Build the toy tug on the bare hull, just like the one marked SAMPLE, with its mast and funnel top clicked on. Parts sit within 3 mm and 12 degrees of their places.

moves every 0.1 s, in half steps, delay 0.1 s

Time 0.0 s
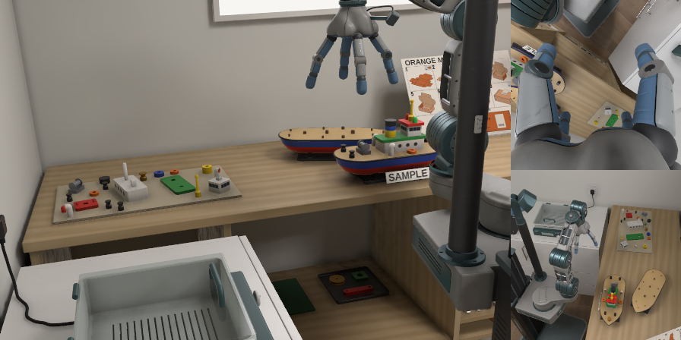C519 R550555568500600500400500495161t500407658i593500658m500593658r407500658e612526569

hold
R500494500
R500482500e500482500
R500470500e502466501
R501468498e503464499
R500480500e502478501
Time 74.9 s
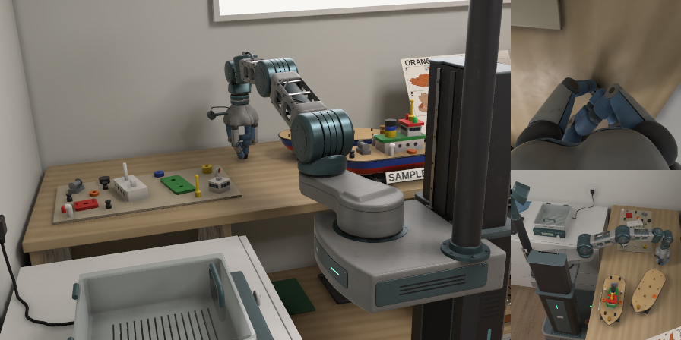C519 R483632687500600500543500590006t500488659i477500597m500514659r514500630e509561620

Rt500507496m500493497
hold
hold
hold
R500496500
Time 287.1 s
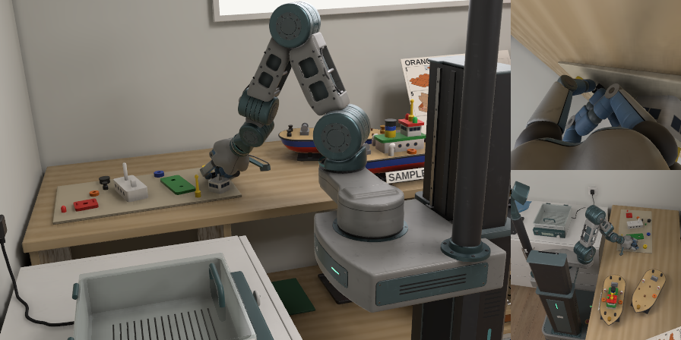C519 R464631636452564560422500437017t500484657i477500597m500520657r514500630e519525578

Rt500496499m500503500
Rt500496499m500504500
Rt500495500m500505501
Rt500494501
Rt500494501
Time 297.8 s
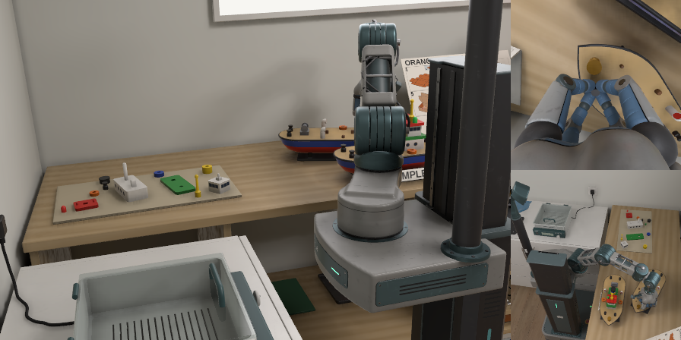C519 R586614687501600500401501512008t500485656i513500657m500512657r486500657e573542616

Ri489499494m500488494r511499495
Rt500504498i491499496m500491495r508499496
Rt500501500i497500499m500497499r503500499
Rt500499500i501500500m500501500r499500500
Rt500497500i503500500m500503500r497500500
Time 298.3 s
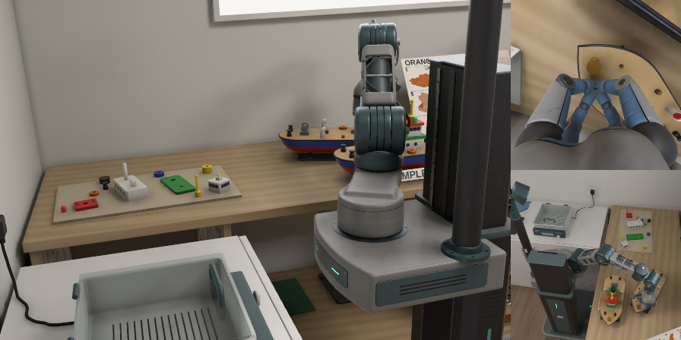C519 R585614687501600500401501512010t500484657i514500658m500513658r485500657e573542616

Rt500496500i504500500m500505500r496500500
hold
R500500500t500498500
Rt500501500i503500500m500503500r498500500
Rm500502500
Rt500501500
hold
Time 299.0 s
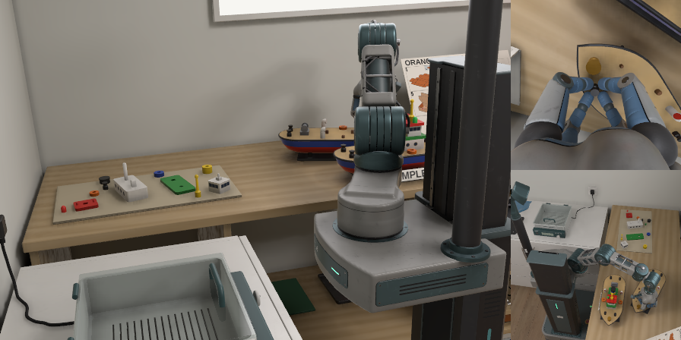C519 R585614687501600500401501512019t500482657i520500657m500519657r480500657e573542616

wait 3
Rm500501500
R501498498t500499500m500502500r499500500
Rt500498500i501500500
hold
Rr499500500
R500498500t500497501i503500500m500503500r497500500
R500488500
R498476499
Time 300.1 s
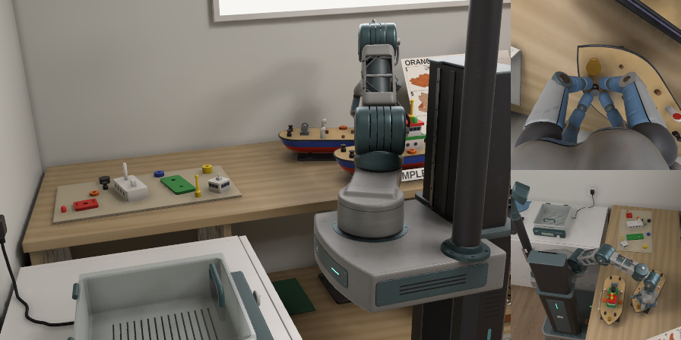C519 R586614686501600500401501512023t500479657i521500657m500521657r479500657e573542616

R484460496500498500500e499492493
R467450489500494500500t500499500
R435448478500488500500
R402450466501482503500
R383456463501478503500
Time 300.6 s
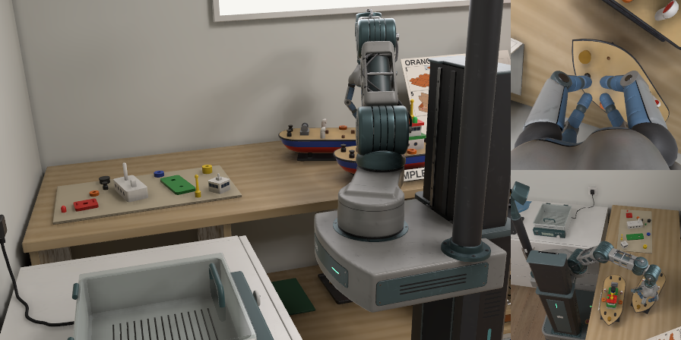C519 R575602683500600501400500505028t500477658i523500657m500523657r477500657e568535609

R385464459503478504500
R381472459502476505500
R379476458502474505500
R381480459502472505500
R382484457502472505500e469488474
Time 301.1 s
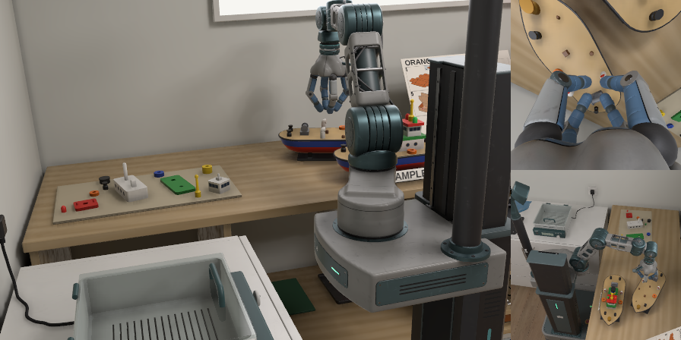C519 R547594674497600503401498485028t500476658i523500657m500524657r477500657e558528600

R379486458503472506500
R379488458503472506500
R379492458504472505500
R379494458504472505500
R379496458504472505500
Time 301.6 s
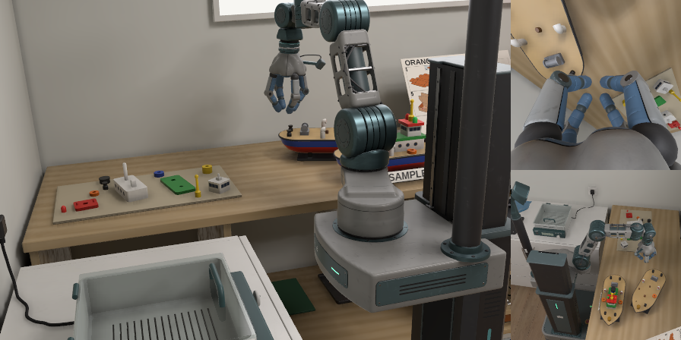C519 R514590663492600505408495460028t500476658i523500657m500524657r477500657e548525594

R379498458504472505500
R379500458506472506500
R381500459507470504500e456506494
R381502459507470504500
R381504459507470504500
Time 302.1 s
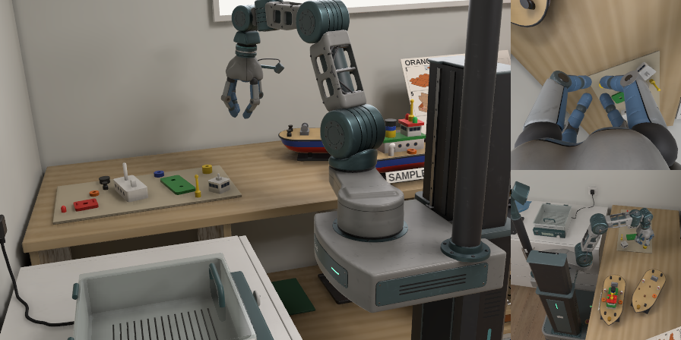C519 R478590650487599507424495435028t500476658i523500657m500524657r477500657e532526591

R379508458509468505500
R379510458509468505500
R381512459510468503500
R381514459510468503500
R379518458510466503500
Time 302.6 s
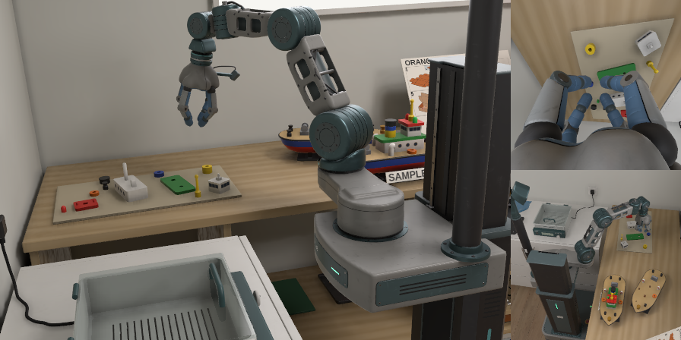C519 R449592641482598510444498417028t500476658i523500657m500524657r477500657e517528589

R381520459511466501500
R383526460511466501500
R383530460511468501500e416542486
R384534461512468502500e416550486
R385540459512470502500
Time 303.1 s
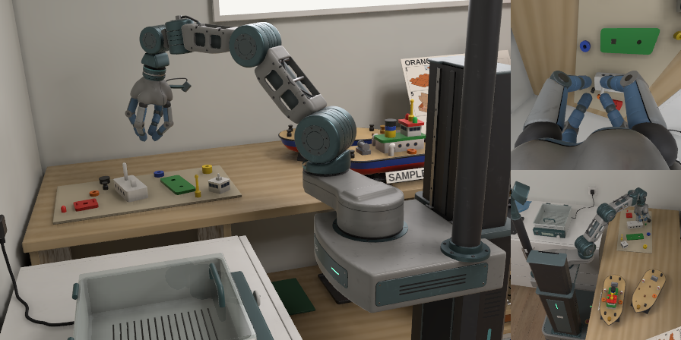C519 R417598630478597511473505404028t500476658i523500657m500524657r477500657e494537587

R389550461510472503500
R394558464508476502500
R408560472506484501500
R424560476504490500500
R447552484
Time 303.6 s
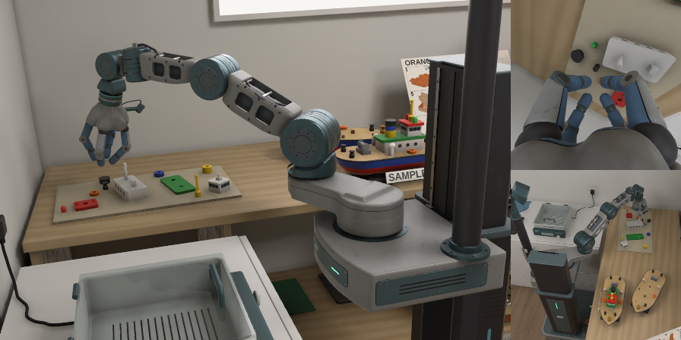C519 R386613619474596513497512401028t500476658i523500657m500524657r477500657e467559580

R466542491502498501500
R485522498
hold
hold
hold
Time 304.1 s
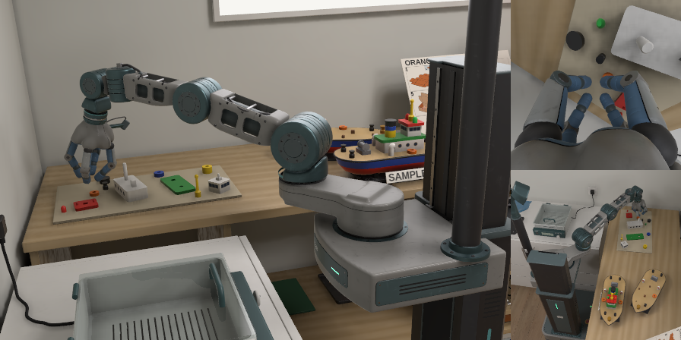C519 R380620617474596513499513401028t500476658i523500657m500524657r477500657e462565578

hold
R500500500
hold
R499500502
hold
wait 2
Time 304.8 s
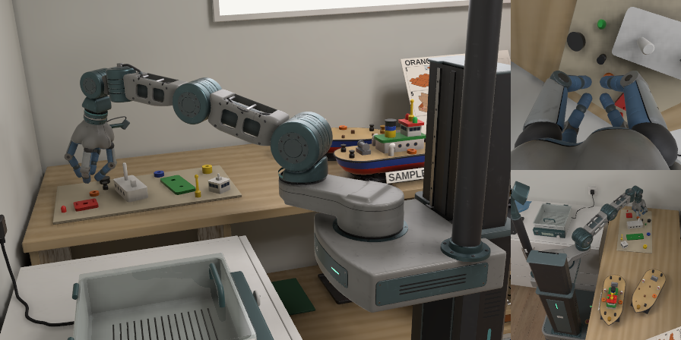C519 R380620617474596513499513401028t500476658i523500657m500524657r477500657e462566578

Ri494500500r494500499
Ri486500494
Rr493500500
Ri487500493r491500501
Ri487500492r492500501
Ri488500492
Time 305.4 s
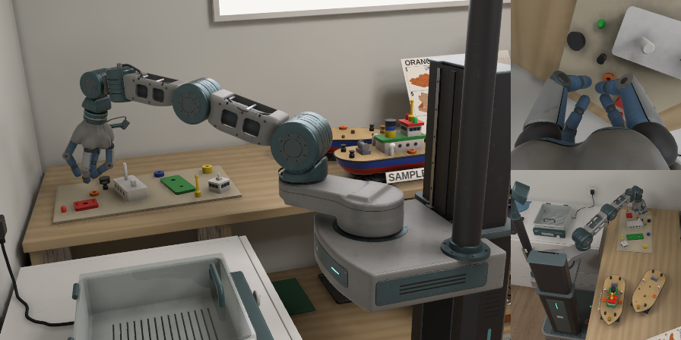C519 R380620617474596513499513401028t500476658i510500652m500524657r469500657e462566578

Ri488500492
Ri489500491
Ri489500491
Ri489500490
Ri490500490
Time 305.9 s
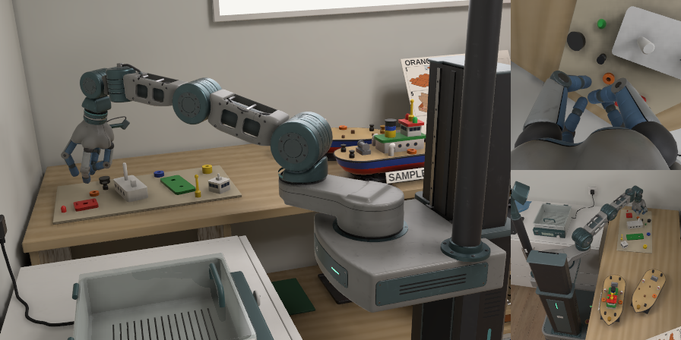C519 R380620617474596513499513401028t500476658i493500640m500524657r464500658e462566578

Ri491500489
Rt500510500i491500489m500494501r507500501
Ri493500490m500486494r506500502
Ri495500491r506500501
Ri497500493m500486493r506500501
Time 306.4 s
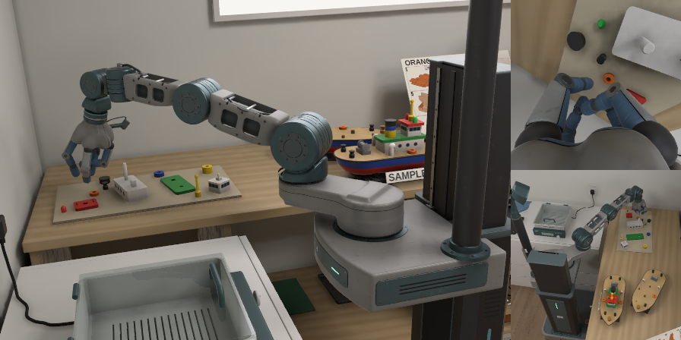C519 R380620617474596513499513401016t500483658i479500625m500519657r468500659e462566578

Ri498500494m500487493r506500501
Ri499500495m500488492r506500501
Ri499500495m500488492r507500500
Ri500500495m500488491r509500499
Ri500500495m500490492r510500498
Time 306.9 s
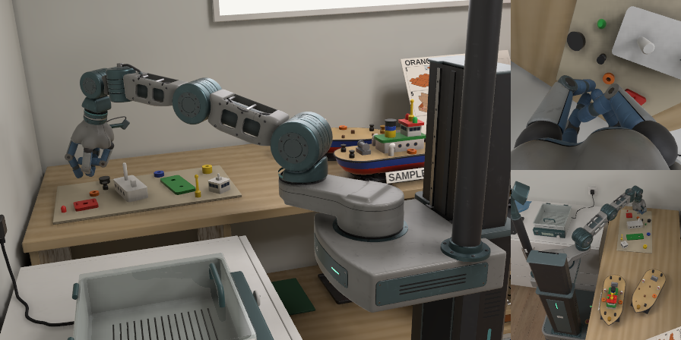C519 R380620617474596513499513401000t500486658i476500616m500500646r476500660e462566578

Ri500500495m500491493r508500498
Ri500500494
Ri500500495
Ri500500494
R500502500i500500495m500496496
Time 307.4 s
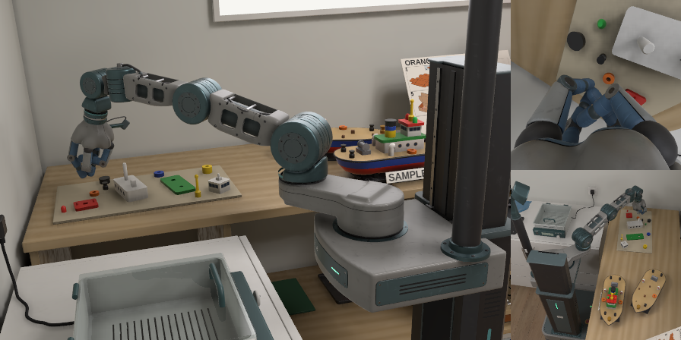C519 R380620617474596513499513401000t500484659i476500607m500493641r486500658e462566578

R500514500501500498500i500500495
R500526500499500497500i500500495
R498532499i501500495
R499530502
R500530500500500500500
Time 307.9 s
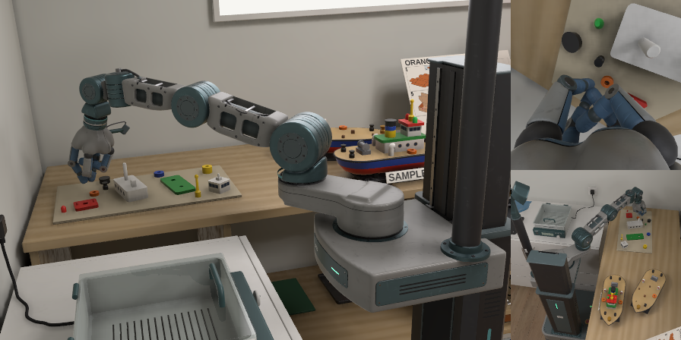C519 R380625617475596513499513401000t500484659i476500600m500492641r486500658e461568578

R501530498
R503520495e506500506
R512506491
R519498483500500500500
R522498478
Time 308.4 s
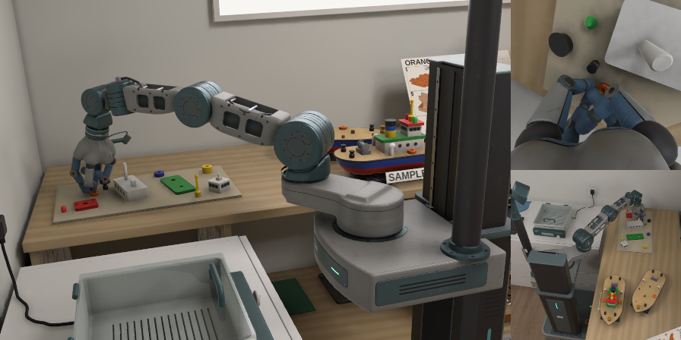C519 R381631616475596513499513401000t500484659i477500598m500492641r486500658e463567579

R525500475
R529500473
R530498471
R530498471
R528500474
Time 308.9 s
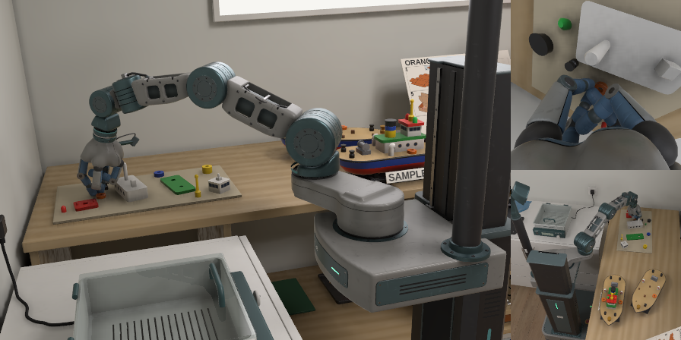C519 R388631609475596513499513401000t500484659i477500598m500492641r486500658e471556578

R524500477
R521500479
R516500484
hold
hold
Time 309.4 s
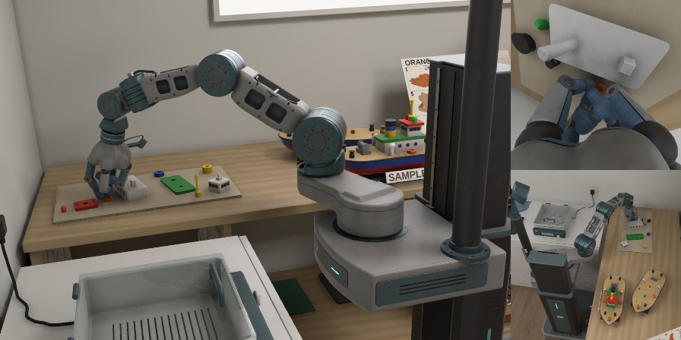C519 R394631604475596513499513401000t500484659i477500598m500492640r486500658e477549576

hold
R497500501
hold
R499498502
R499488502
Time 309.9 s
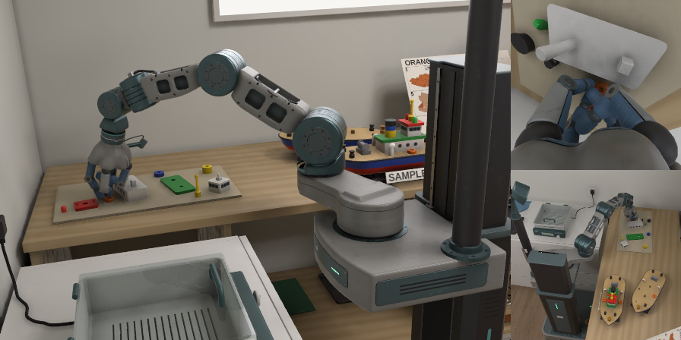C519 R394631604475596513499513401000t500484659i477500598m500492640r486500658e477550576

R499476502
R497470501
R496470503
R498480504
hold
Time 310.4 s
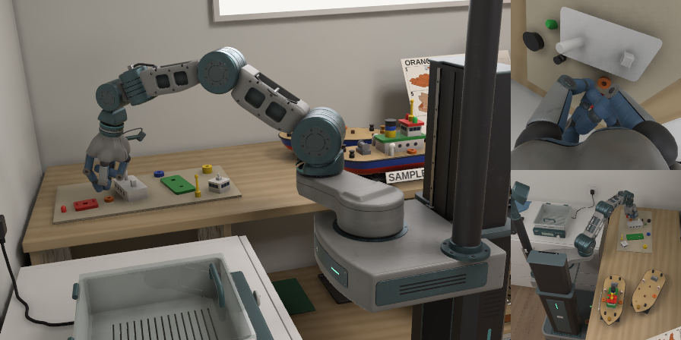C519 R393625604475596513499513401000t500484659i477500598m500492640r486500658e477548576

hold
hold
hold
R501484498498502499500t500498499i509500528m500524516r496500500
R501468498495508497500i540500559m500525517
R501458498490522492500t500498499i533500552m500524515r496500500
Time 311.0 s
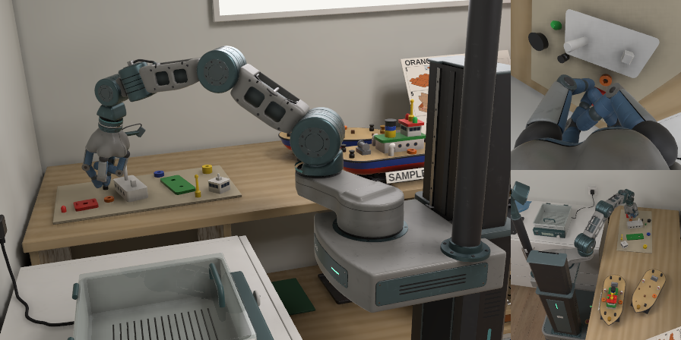C519 R393622604476596512498512401000t500484658i479500611m500500647r485500658e477548576

R503458499486532488500i534500533
R501470498486526483500i519500512
R503484499489516483500
R501494498493510484500
R500494500492508486500
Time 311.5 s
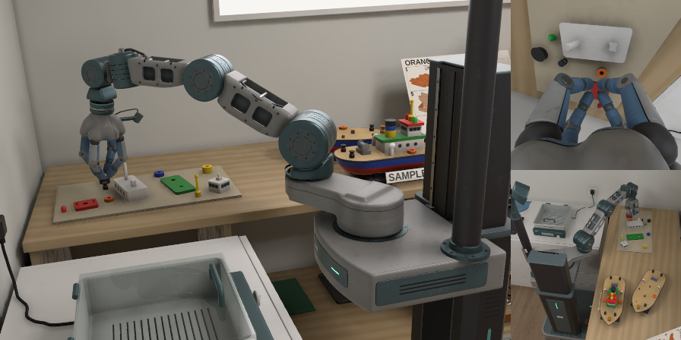C519 R394614604491599505478503402017t500482657i518500657m500518657r482500658e467554574

R501498498492508486500e452538476
R504514497494508490500
R504526493497506494500e481516480
Re491508488
R503506499
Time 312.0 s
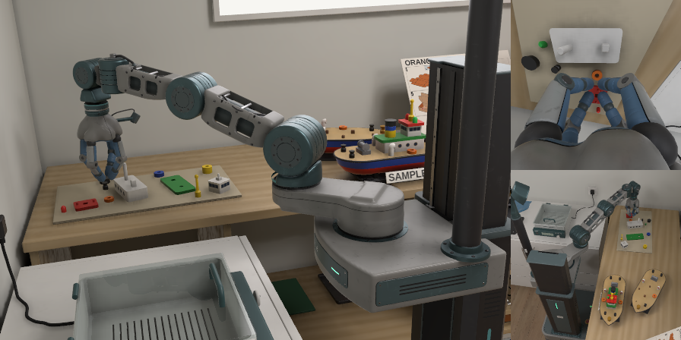C519 R395616603499600500473500404017t500482657i518500657m500518657r482500658e459562571

hold
hold
R502500501500500500500
hold
R500500500
hold
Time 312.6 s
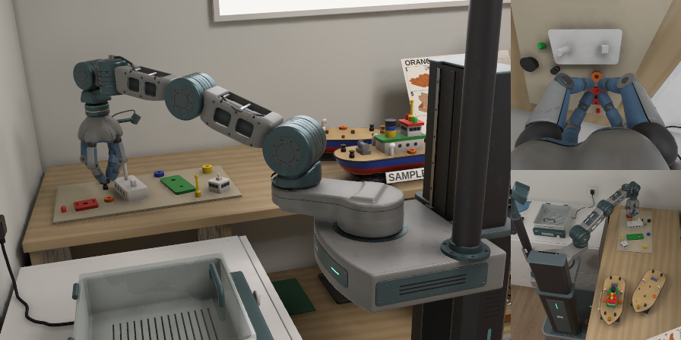C519 R395617603499600500473500404017t500482657i518500657m500518657r482500658e459561570

hold
R500514500e502494501
R500530500e502494501
R498542499498500499500e500504500
R498548499e497504501
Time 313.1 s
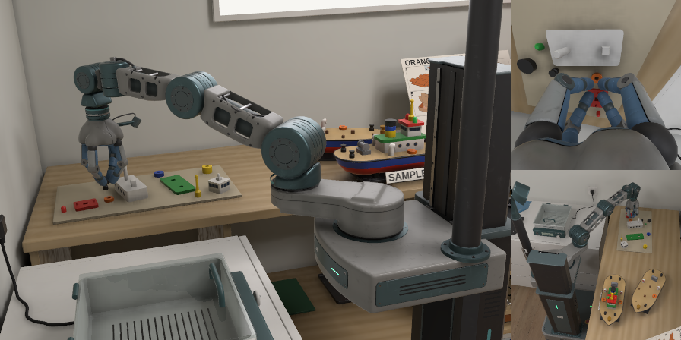C519 R395621603499600500473500404017t500482657i518500657m500518657r482500658e460561570

R500544500e499500502
R502530501
R502514501
R500504500
hold
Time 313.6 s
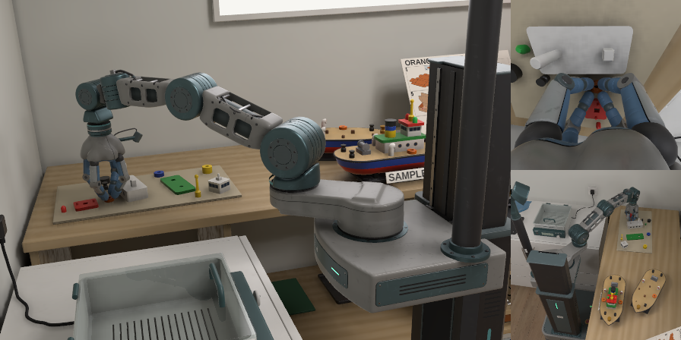C519 R395629603500600500473500404017t500482657i518500657m500518657r482500658e460561570

hold
hold
R500500500501500498500t500505500i495500500m500496500r506500500
hold
Rt500505500i495500500m500496500r506500500
Rt500505500i495500500m500495500r506500499
